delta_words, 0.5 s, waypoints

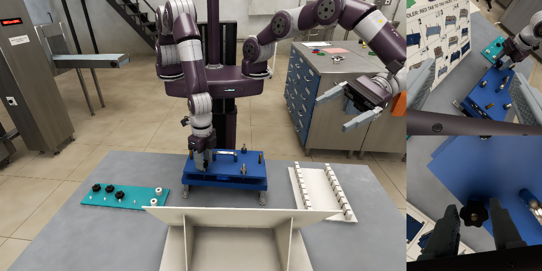R -20 503 640, 1 100 -1, 60 1 80, 39. L 328 279 541, -89 40 -21, -34 -29 90, 94. Base. Camera 651, -2 52 85, 100 4 0

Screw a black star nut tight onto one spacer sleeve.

R right 1 up 1 tipnear 1 ccw 68 tipleft 1 L right 0 tipaway 0 B500500500
